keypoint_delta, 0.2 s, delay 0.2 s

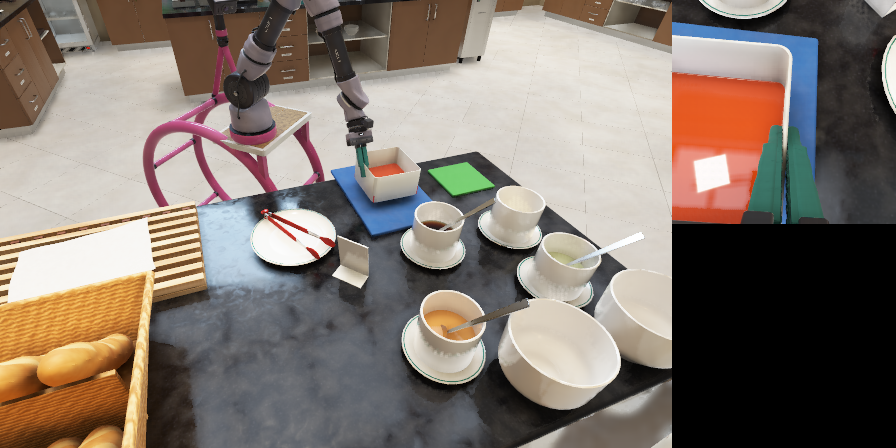R 99 693 1082, 17 83 -53, -94 -2 -34, 3. Camera 801, 0 65 76, 100 0 0

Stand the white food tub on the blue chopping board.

R497499499501500501510501504
